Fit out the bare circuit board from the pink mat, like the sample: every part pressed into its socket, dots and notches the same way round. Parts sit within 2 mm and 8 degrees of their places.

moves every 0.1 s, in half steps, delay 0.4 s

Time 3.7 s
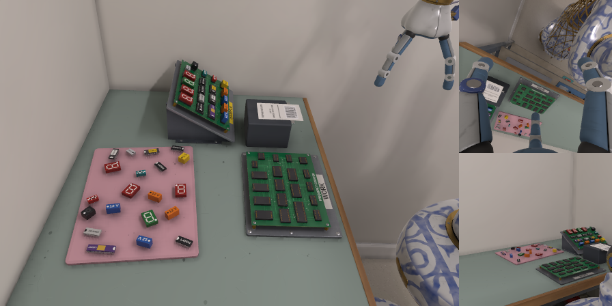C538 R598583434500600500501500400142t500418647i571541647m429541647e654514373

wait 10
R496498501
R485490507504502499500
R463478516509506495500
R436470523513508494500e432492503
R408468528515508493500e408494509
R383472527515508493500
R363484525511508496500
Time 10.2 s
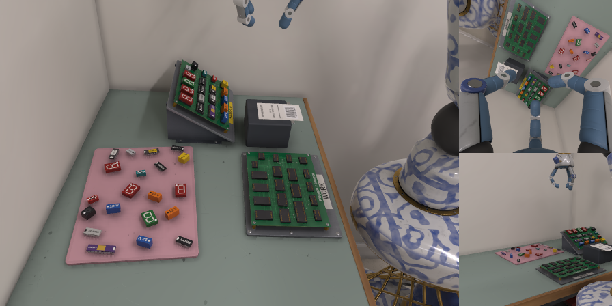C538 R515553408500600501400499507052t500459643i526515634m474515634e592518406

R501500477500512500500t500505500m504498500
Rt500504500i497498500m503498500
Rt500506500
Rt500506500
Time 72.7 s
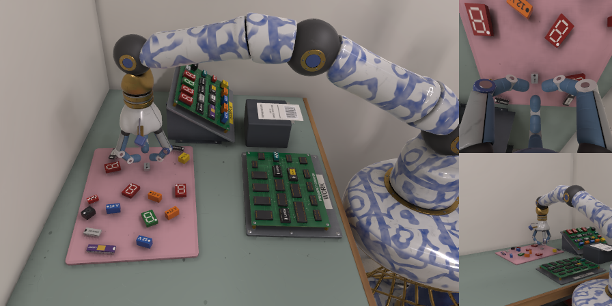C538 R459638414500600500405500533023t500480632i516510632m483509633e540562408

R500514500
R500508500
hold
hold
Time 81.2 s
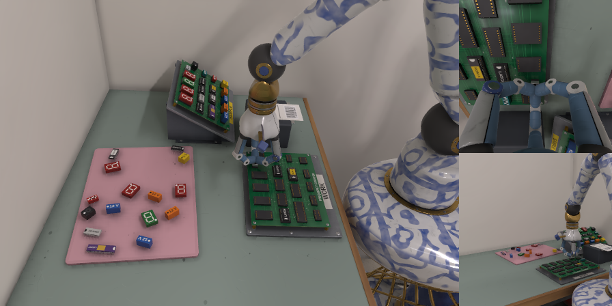C538 R522639419500600500413500550000t500492630i506503630m494503630e581521406

hold
R500508500t500503500i495498499m505497498
R500492500t500499502i500500501m501500501
R500480500t500494503i505504503m495503503
R502470499t500493502i507505503m493505502
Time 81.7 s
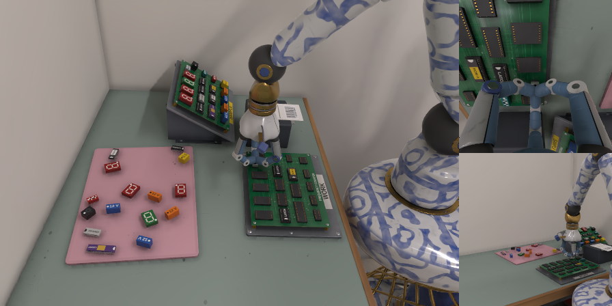C538 R522640419500600500413500550000t500492629i506503628m494503629e581521406

R500466500m494504502
R500466500
R500478500
hold
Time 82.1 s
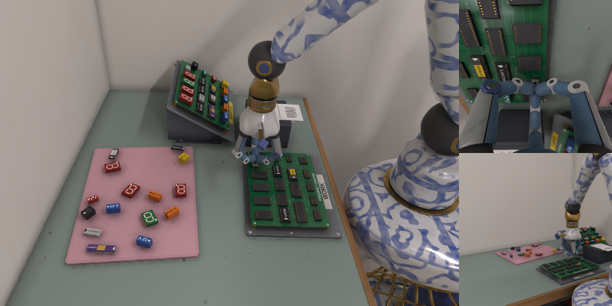C538 R522637419500600500413500550005t500488632i509505631m491505631e582520406

hold
hold
B500503500
B500513500
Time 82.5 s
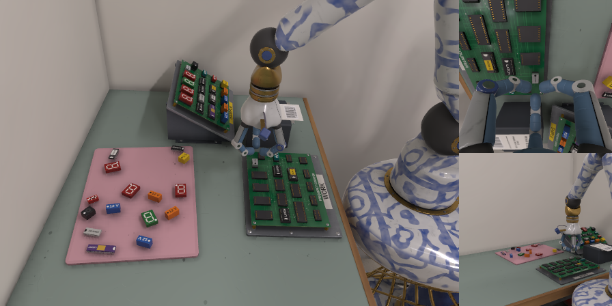C538 R522631418500600500413500550015t500484632i513508633m487508633e586519406

B499525500
B499533500
B499533500
B500526500
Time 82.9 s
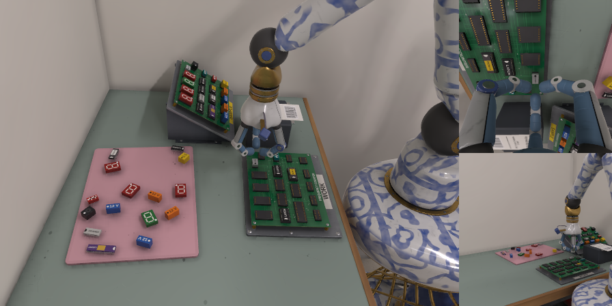C538 R522631418500600500413500550015t500484632i513508633m487508633e586519406

B500513500
hold
hold
R487488492502490499500t500496500i504502500m496502500 B500500500
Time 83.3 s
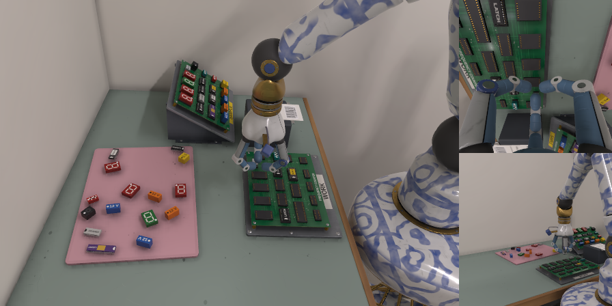C538 R523631404500600500413500550015t500484632i513508633m487508633e587519393

R468476479503478501500
R445474465504464501500
R425480455504456501500
R408486444505450503500
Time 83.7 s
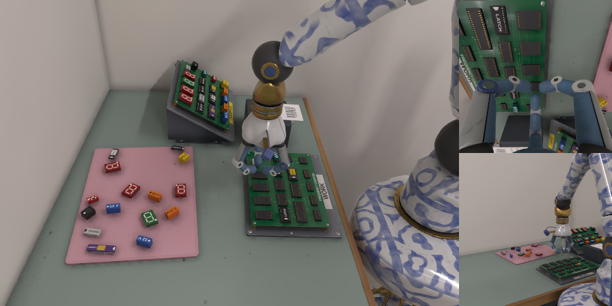C538 R523631403500600500413500549015t500484632i513508633m487508633e587519390

R403490439505446503500
R403494439506444504500
R401496440506444504500
R400500438504442505500
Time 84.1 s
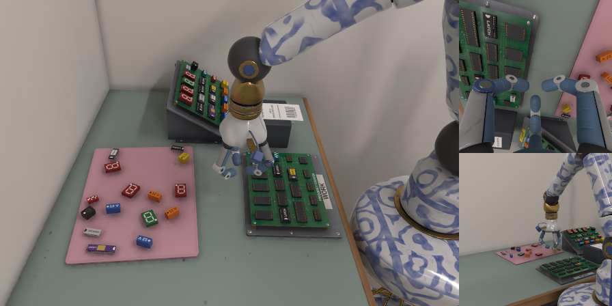C538 R509626394500600503403499523023t500480632i517510633m483510633e582521388

R400504438504442507500
R401506440502444508500
R401510440502444508500
R401516440502444508500
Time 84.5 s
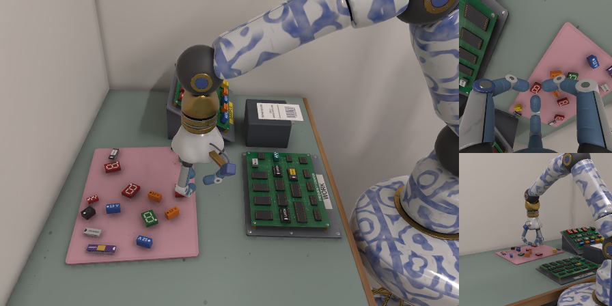C538 R488625381496600506402497482023t500480632i517510633m483510633e568529384

R403520441502444508500
R413526446501448508500
R427530456499456509500
R448532470498466507500
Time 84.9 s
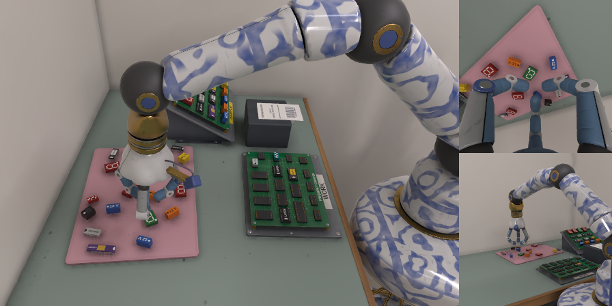C538 R467627368490599505418495443023t500480632i517510633m483510633e553543381

R470532485500478506500
R487520494501488504500
hold
R498500501
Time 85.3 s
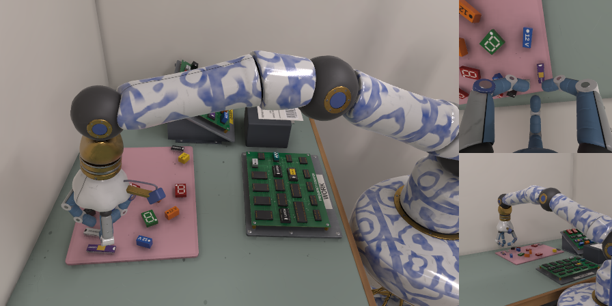C538 R450633357485599501443492418023t500480632i517510633m483510633e540565376

hold
hold
R501512497
R503524497497502499500
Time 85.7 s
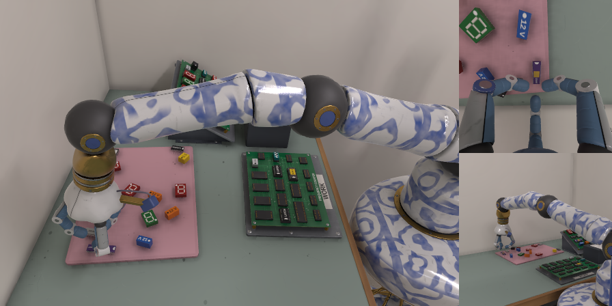C538 R448636356483599501450492414023t500480632i517510633m483510633e538572375

R503528497
R502526499
R500520500
R500514500
